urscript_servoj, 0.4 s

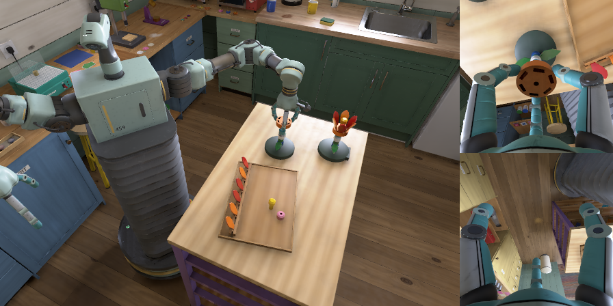R joints -17 128 31 111 -85 103 94, 377 -351 347, 0 0 -100, 0 100 0, 142, tips 0 -82 147, 71 41 147, -71 41 147. L joints 90 106 -82 107 -128 120 -77, 251 599 174, 1 0 -100, 79 -61 1, 59, tips 0 37 146, 32 -19 146, -33 -20 146. Torso joints 405. Base. Camera 995 -51 991, -61 32 -73, 46 89 0
servoj([-0.2951, 2.2331, 0.5420, 1.9395, -1.4856, 1.7949, 1.6337]) # right
rq_move(0) # right
set_thumb([0.000, -0.082, 0.147]) # right
set_index([0.071, 0.041, 0.147]) # right
set_middle([-0.071, 0.041, 0.147]) # right
servoj([1.5759, 1.8432, -1.4340, 1.8681, -2.2394, 2.0914, -1.3460]) # left
rq_move(148) # left
set_thumb([0.000, 0.037, 0.146]) # left
set_index([0.032, -0.019, 0.146]) # left
set_middle([-0.033, -0.020, 0.146]) # left
set_torso([0.405])
set_base([0.000, 0.000, 0.0000])

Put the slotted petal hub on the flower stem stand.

servoj([-0.2921, 2.2360, 0.5423, 1.9344, -1.4837, 1.8004, 1.6278]) # right
servoj([1.5804, 1.8407, -1.4697, 1.8672, -2.2355, 2.0608, -1.3285]) # left
rq_move(175) # left
set_thumb([0.000, 0.027, 0.144]) # left
set_index([0.018, -0.012, 0.142]) # left
set_middle([-0.018, -0.012, 0.142]) # left
set_torso([0.403])
